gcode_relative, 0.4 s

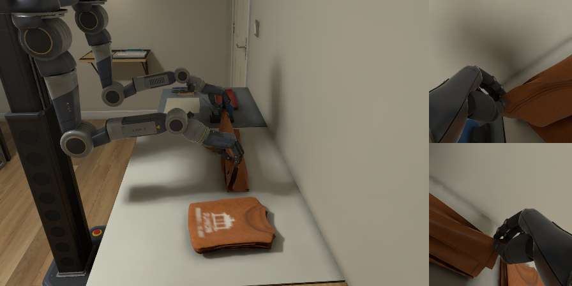R 583 -193 123, 35 -1 -94, 94 0 35, 0, tips 18 46 122, 22 61 126, 3 56 124, -13 53 122, -28 55 110. L 586 228 137, 34 0 -94, -94 1 -34, 0, tips 17 -46 121, 20 -61 126, 4 -59 125, -13 -54 121, -28 -57 110. Base. Camera 462 -1072 661, 6 88 -47, 100 -7 0

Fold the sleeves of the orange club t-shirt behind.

T1 G91 G1 X-19.7 Y0.4 Z-21.9 A0.1 B-4.3 C0.0 S0.0
T2 G91 G1 X-20.3 Y0.5 Z-24.2 A0.2 B-4.3 C0.0 S0.0
